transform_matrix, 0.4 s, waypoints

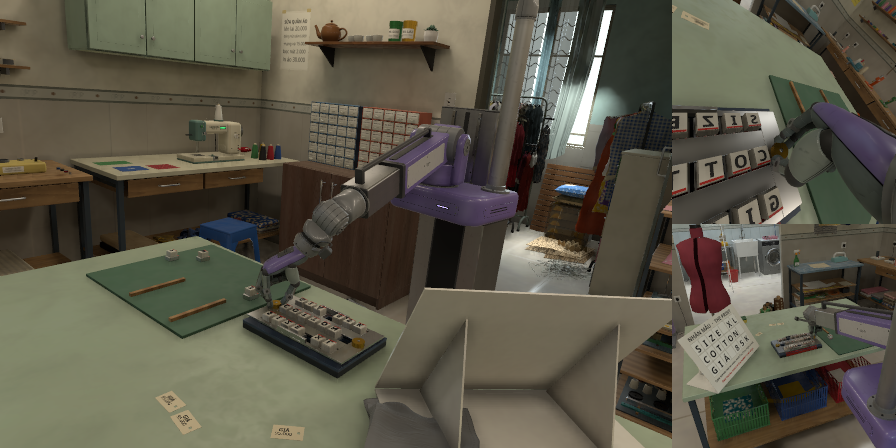R 743 81 46, 0 0 -100, 79 -61 0, 16, tips 14 33 121, 25 62 122, 6 65 121, -8 28 67, -16 30 58. Base. Camera 1354 862 518, -68 -68 -27, -72 69 8
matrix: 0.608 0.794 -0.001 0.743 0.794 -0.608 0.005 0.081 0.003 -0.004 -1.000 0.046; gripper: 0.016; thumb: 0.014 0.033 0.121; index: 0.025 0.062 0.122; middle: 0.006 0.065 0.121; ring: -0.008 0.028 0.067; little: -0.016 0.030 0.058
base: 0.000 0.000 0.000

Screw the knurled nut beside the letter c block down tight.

matrix: 0.635 0.773 -0.004 0.743 0.773 -0.635 -0.005 0.079 -0.007 0.001 -1.000 0.045; gripper: 0.002; thumb: 0.019 0.058 0.110; index: 0.022 0.049 0.118; middle: 0.005 0.054 0.117; ring: -0.008 0.028 0.064; little: -0.016 0.031 0.058
